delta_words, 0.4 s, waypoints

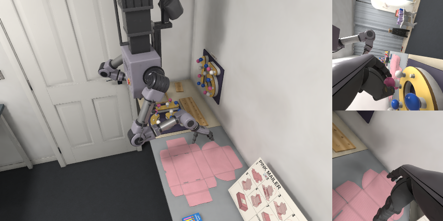R 212 1118 1069, 4 99 -11, 92 0 39, 96, tips 15 -12 123, 26 105 124, 5 106 125, -16 106 122, -40 102 103. L -108 1158 1422, 65 68 -34, 17 30 94, 22, tips 14 -27 124, 22 -64 126, 5 -65 125, -12 -42 56, -28 -39 51. Base. Camera 2082, -1 63 78, 100 2 0

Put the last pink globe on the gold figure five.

R right 0t500500500 L left 18 down 33 near 17 tipaway 1 cw 3 tipright 6 close 15t502479493i499512496m500508497r500500501l500500501 B500500500
